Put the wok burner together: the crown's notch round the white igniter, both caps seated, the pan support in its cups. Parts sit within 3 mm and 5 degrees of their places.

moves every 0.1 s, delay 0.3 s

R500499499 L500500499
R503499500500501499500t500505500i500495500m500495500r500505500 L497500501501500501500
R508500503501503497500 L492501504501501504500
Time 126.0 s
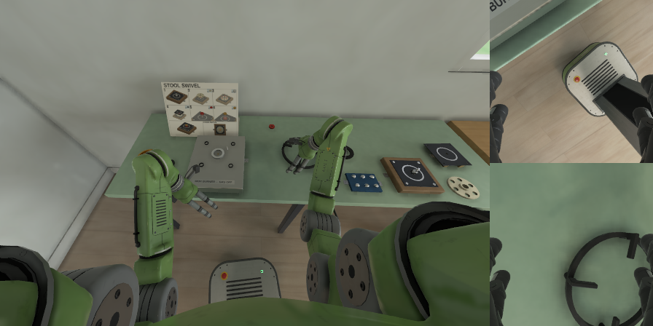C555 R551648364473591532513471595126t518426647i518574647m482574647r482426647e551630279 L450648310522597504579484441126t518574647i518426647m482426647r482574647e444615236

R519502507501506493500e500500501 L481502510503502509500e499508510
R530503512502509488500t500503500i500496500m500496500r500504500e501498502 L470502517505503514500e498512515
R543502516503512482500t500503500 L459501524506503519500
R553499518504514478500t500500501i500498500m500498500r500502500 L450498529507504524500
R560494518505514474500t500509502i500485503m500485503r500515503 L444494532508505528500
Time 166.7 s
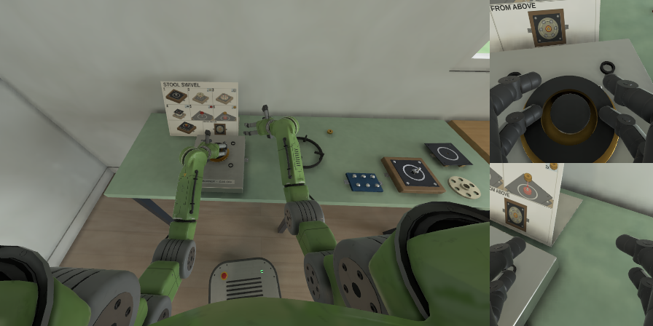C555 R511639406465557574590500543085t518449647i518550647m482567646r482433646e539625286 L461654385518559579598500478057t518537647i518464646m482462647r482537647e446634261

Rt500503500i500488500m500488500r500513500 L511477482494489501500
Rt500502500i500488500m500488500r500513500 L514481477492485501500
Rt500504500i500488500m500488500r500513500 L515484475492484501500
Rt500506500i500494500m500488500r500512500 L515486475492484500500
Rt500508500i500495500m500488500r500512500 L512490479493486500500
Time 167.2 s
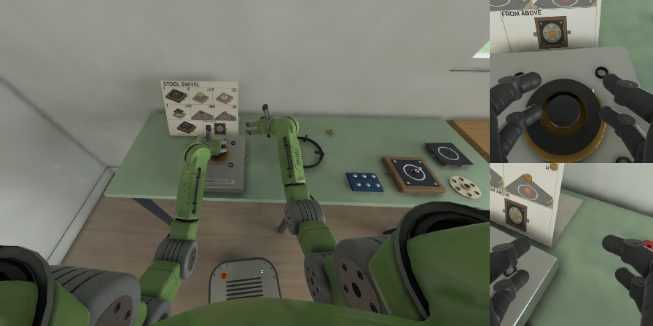C555 R511638406465557574590500543065t518454647i518535647m482552647r482449646e539624286 L463645381511563577599500486057t518537647i518464646m482462647r482537647e447632261

Rt500510500i500496500m500488500r500512500 L509493484494489500500
Rt500512500m500488500r500512500 L506495489496493500500
Rt500512500m500488500r500511500 L504497492498496500500
Rt500511500m500495500r500505500 L502499496499498500500
Rt500506500m500495500r500504500
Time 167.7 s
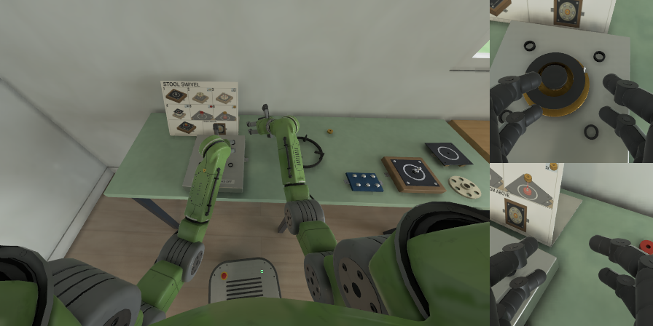C555 R511638406465557574590500543045t518463647i518524647m482534647r482467646e539624286 L469639370492572569599500512058t518537647i518464646m482462647r482537647e452628261

Rt500503499i500497499m500496499r500503499
Rt500508497i500488496m500486496r500514496 L499499499
Rt500502500i500498500m500498500r500502500
Rt500506498i500493498m500493498r500507498
Rt500497501i500507502m500506502r500494502
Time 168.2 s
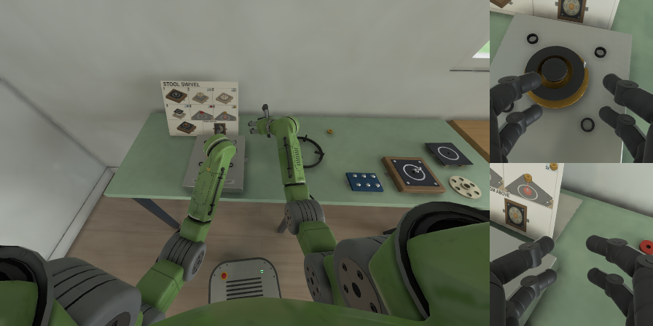C555 R511638406465557574590500543029t518477647i518522646m482523646r482477646e539624286 L470639369489573567599501516058t518537647i518464646m482462647r482537647e453627261

L499500498
hold
Rt500498501
hold
hold
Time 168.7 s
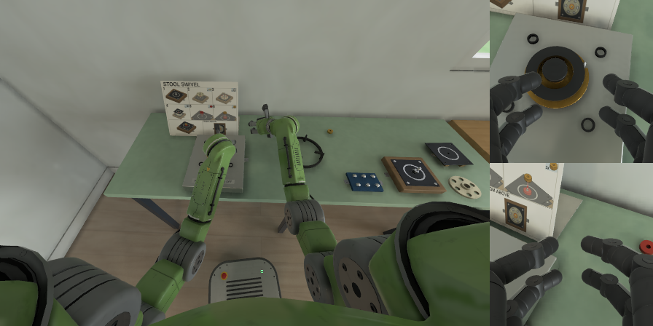C555 R511638406465557574590500543023t518480646i518519646m482520646r482481646e539624286 L470639369489573567599501516058t518537647i518464646m482462647r482537647e453627261

L500499499 B500498500
B499492501
B499483502
B498474503
B497465504
B497457504
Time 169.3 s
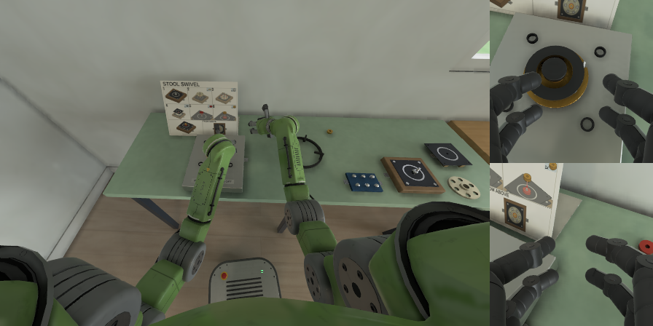C555 R511638406465558574590499543028t518478647i518522646m482522646r482478646e541624286 L470639368489573567599500516058t518537647i518464646m482462647r482537647e455627261

B497451505
B496445506
B495440507
B495437507
B495435507
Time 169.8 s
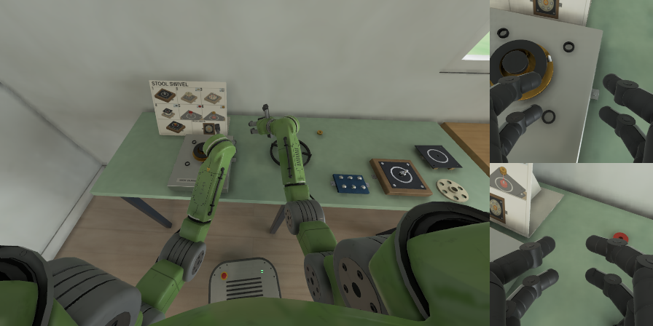C555 R511638406465557574590500543028t518478647i518522646m482522646r482478646e539624286 L470639369489573567599500515058t518537647i518464646m482462647r482537647e453627261

B496434507
B496434507
B496435507
B495439506
B495442506
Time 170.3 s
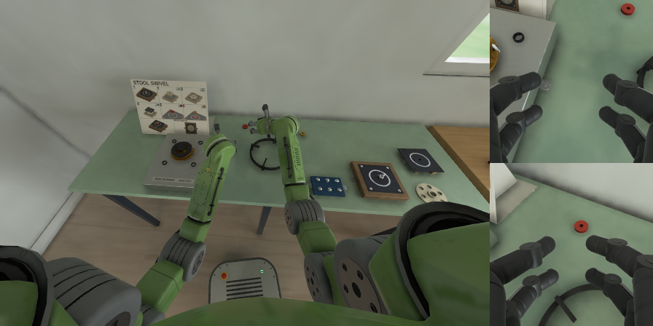C555 R511638406465557574590500543028t518478647i518522646m482522646r482478646e536624286 L470638369489573567599501516058t518537647i518464646m482462647r482537647e450627262

B496448505
B497455505
B497462504
B498470504
B498479502
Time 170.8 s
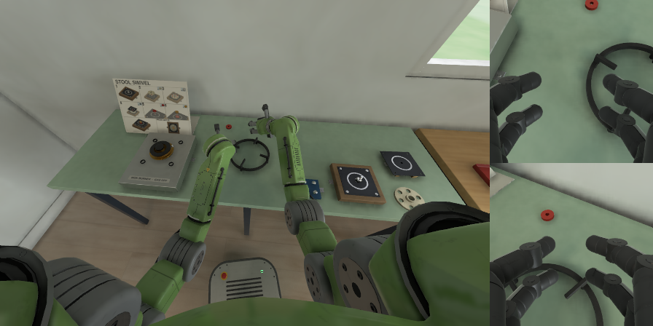C555 R510638406464557574590500543028t518478647i518522646m482522646r482478646e536624286 L469638369489573567599501516058t518537647i518464646m482462647r482537647e450627261

B499488501
hold
hold
hold
hold
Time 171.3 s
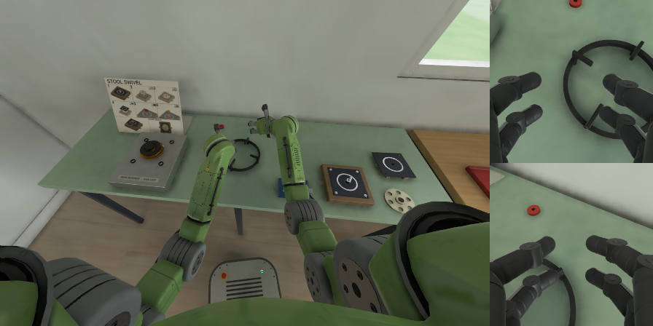C555 R510638406464557574590500543028t518478647i518522646m482522646r482478646e538624286 L469638368489573567599501516058t518537647i518464646m482462647r482537647e452627261

hold
hold
hold
hold
hold
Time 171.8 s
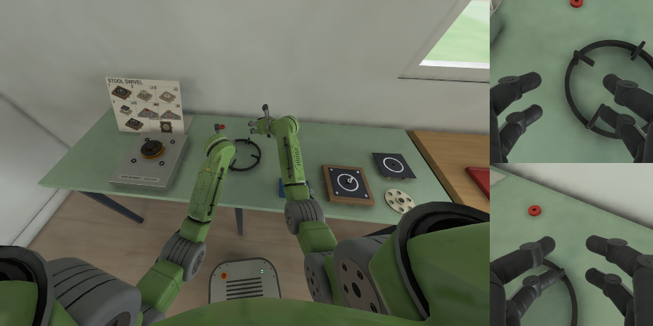C555 R511638406465557574590500543028t518478647i518522646m482522646r482478646e539624286 L470639368489573567599501516058t518537647i518464646m482462647r482537647e453627261

R500505497498499499500 L498503502t500497500i500502501m500502500r500498500
R502513495496499498500 L497508506t500492500i500508501m500508500r500492500
R504524492493498496500 L495516512t500488500i500512500m500512500r500488500
R505533489491497495500 L494523517t500488500i500512500m500512500r500488500
R505534488490497495500 L492529520t500495499i500506499m500506499r500495499
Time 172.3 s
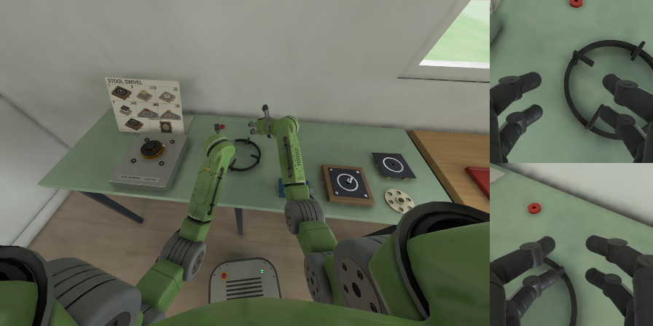C555 R511640406464559572590500544028t518478647i518522646m482522646r482478646e539624286 L469640369489573567599501516056t518536647i518464647m482463647r482537647e453627262

R504530489491498496500 L492528521t500484495i500522493m500522493r500479493
R503521492494498497500 L493525518500500499500t500498500i500503500m500504500r500496500
R502513495496499498500 L494520514t500491498i500512497m500512497r500488497
L496513509t500506502i500492503m500493503r500506503
R500500498 L498507505t500504501
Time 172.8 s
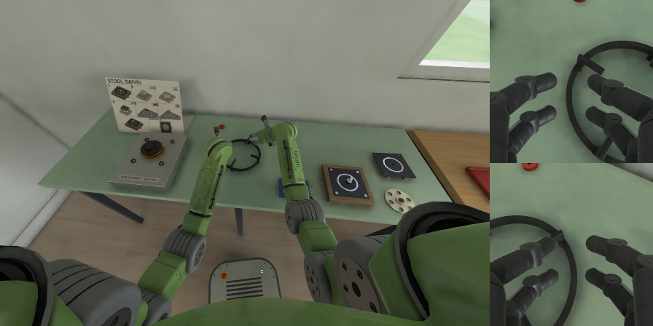C555 R513655401466572561588500548028t518478647i518522646m482522646r482478646e539625286 L466652379489574567599501516019t518518645i518483644m482482644r482518644e453629265

L499503501
hold
hold
hold
R500504499 L500503499
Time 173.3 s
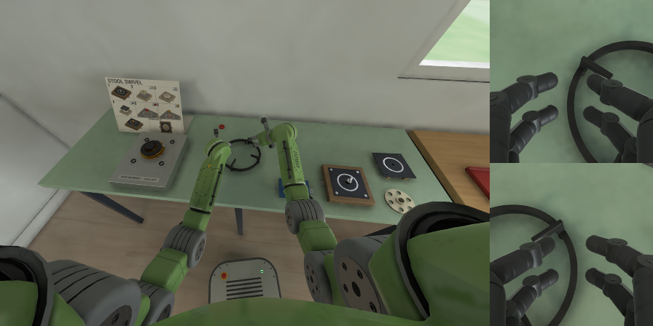C555 R513658400467573559588500548028t518478647i518522646m482522646r482478646e540625286 L465658383489574567599500516028t518522646i518478646m482478646r482521646e452630268

R500509499 L500508499
R500517499500499499500 L500517499
R500523499 L500523499501500500500
R500524499 L500525499
R500521499 L500521499
R500513499501500500500 L500513499
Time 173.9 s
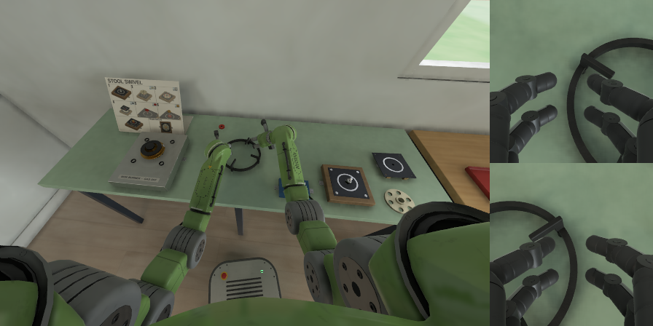C555 R514663400467574559587500549028t518478647i518522646m482522646r482478646e540626286 L465663383489574567599500516028t518522646i518478646m482478646r482521646e452631267

R500509499 L500509498
R500503499
hold
hold
Lm500513498r500486497
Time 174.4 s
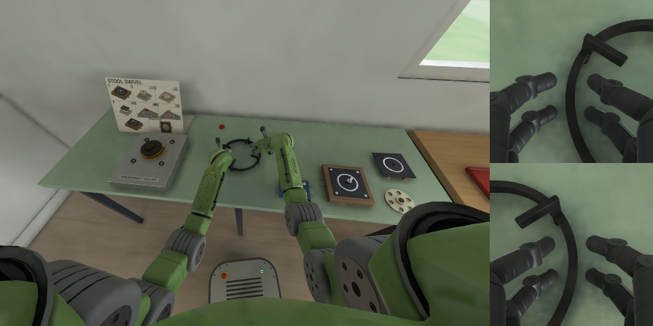C555 R514671400467573559587500549028t518478647i518522646m482522646r482478646e540628285 L465671383489573567599500516028t518522646i518478646m482478646r482521646e452633266

Lm500518493r500482493
Lm500518493r500482493
Lm500517492r500483492
Lm500517491r500483491
hold
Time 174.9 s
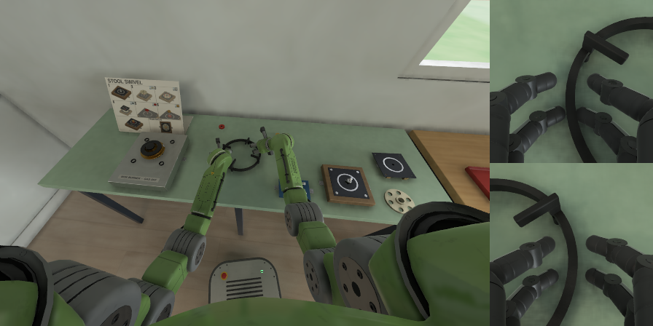C555 R514671400467573559587500549028t518478647i518522646m482522646r482478646e540628285 L465671383489573567599500516028t518522646i518478646m482489643r482511643e452633266

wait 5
L501498500
hold
hold
hold
Rm500491500r500509500
Rm500482493r500518493 L500498498
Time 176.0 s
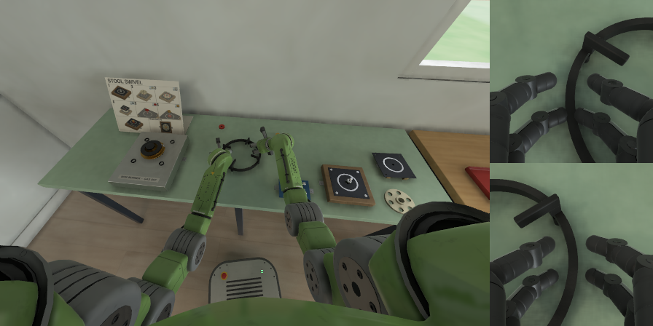C555 R514671400467574559587500549028t518478647i518522646m482522646r482478646e540628285 L465671383489573567599500516028t518522646i518478646m482490643r482510643e452633266

Rm500482493r500518493
Rm500483492r500517492
Rm500483491r500516491
Rr500516491
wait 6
R500497499
hold
hold
R500494498 L500494499
R500490498 L499490498
R497483497500501500500 L497483498
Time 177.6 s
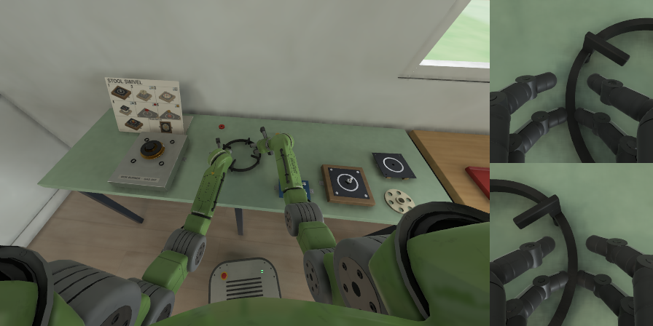C555 R514671400467574559587500549028t518478647i518522646m482510643r482491642e540628285 L465671383489573567599500516028t518522646i518478646m482490643r482510643e452633266

R493477496 L492479498500501500500
R486471493500503500500 L484472499500503500500
R479468490500505500500 L476469499500505500500
R472466488500506500500 L469466498500506500500
R468465486500507499500 L465465498500507500500
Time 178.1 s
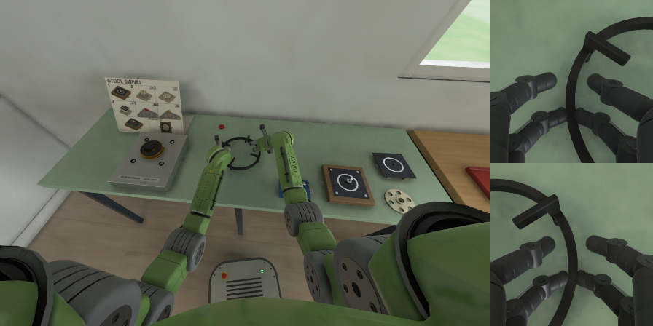C555 R512665399468573560588500548028t518478647i518522646m482510643r482491642e538626284 L463665383490573568599500515028t518522646i518478646m482490643r482510643e451631266

R466465486500507499500 L463465499500508500500
R467467486500507500500 L464468499500508500500
R470470487500507500500 L467470500500507500500
R474474488500506500500 L472474499500506500500
R480480491500504500500 L478480499500504500500
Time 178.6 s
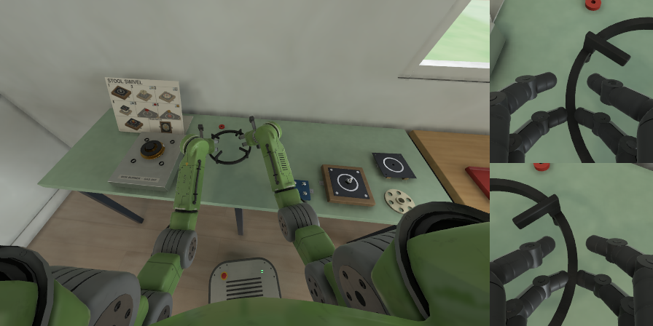C555 R499650394475574563592499538028t518478647i518522646m482510643r482491642e533624282 L449650383498573568600500504028t518522646i518478646m482490643r482510643e446629267

R484484492500503500500 L483484499500503500500
R490488494500502500500 L489488499500502500500
R494492496500501500500 L493492498
R498495498500501500500 L498496498499501500500
R500497498
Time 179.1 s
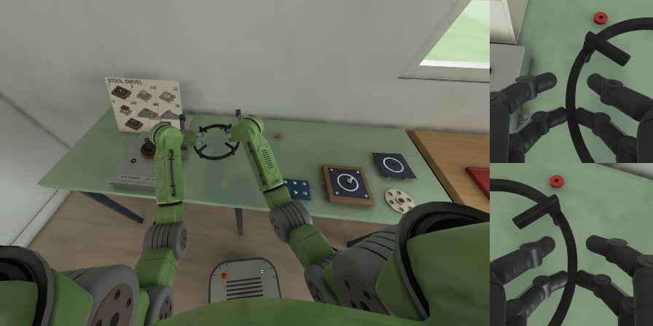C555 R487638390481573565596499529028t518478647i518522646m482510643r482491642e527620282 L436639384504573568600499494028t518522646i518478646m482490643r482510643e441624270

hold
hold
hold
hold
hold
